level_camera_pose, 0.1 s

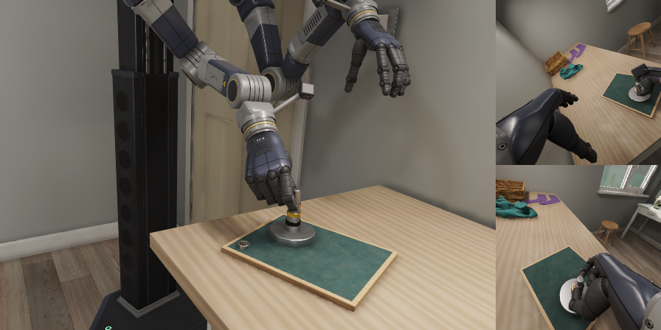R 98 256 612, 46 89 -6, -14 0 -99, 9, tips 18 30 107, 18 62 109, 7 45 63, -10 43 56, -22 42 51. L 245 63 788, -4 99 -10, -41 7 91, 96, tips 15 12 123, 21 -106 124, 4 -106 125, -13 -107 122, -28 -104 102. Base. Camera 323, 2 29 96, 100 -6 0
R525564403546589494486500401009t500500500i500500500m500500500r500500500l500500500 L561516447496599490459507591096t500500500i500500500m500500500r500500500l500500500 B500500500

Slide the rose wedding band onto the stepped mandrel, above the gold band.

R525564403546589494486500401012t500497500i500502500r500499500
